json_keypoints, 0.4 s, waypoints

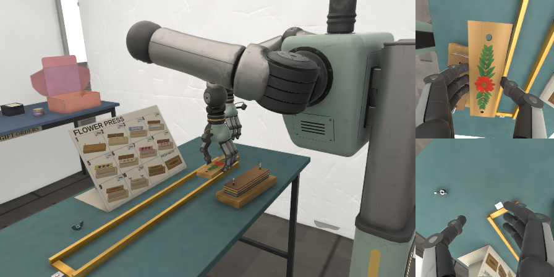R 597 -258 116, -1 1 -100, -93 36 1, 70, tips 0 -45 145, 23 43 147, 0 43 147, -23 42 146. L 408 48 126, -2 0 -100, 99 15 -2, 53, tips 0 36 145, 23 -35 147, 0 -35 147, -23 -35 146. Base. Camera -225 821 554, 62 -71 -32, -76 -65 -3
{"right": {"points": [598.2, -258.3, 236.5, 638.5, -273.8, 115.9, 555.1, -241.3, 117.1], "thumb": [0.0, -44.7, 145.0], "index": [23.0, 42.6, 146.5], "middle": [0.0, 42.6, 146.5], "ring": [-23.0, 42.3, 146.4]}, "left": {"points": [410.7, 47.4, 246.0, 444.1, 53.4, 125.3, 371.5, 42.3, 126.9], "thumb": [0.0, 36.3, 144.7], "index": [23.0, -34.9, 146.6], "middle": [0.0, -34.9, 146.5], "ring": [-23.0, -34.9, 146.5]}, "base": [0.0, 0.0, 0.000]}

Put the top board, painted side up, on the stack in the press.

{"right": {"points": [674.6, -321.8, 217.1, 714.7, -343.4, 97.2, 633.9, -302.2, 97.0], "thumb": [0.0, -45.0, 145.0], "ring": [-23.0, 42.6, 146.4]}, "left": {"points": [395.5, -3.8, 240.4, 422.0, -4.2, 119.7, 363.1, -3.3, 121.2], "thumb": [0.0, 25.3, 142.6], "index": [23.0, -29.2, 145.8], "middle": [0.0, -28.4, 145.7], "ring": [-23.0, -28.4, 145.7]}, "base": [0.1, -0.1, 0.000]}
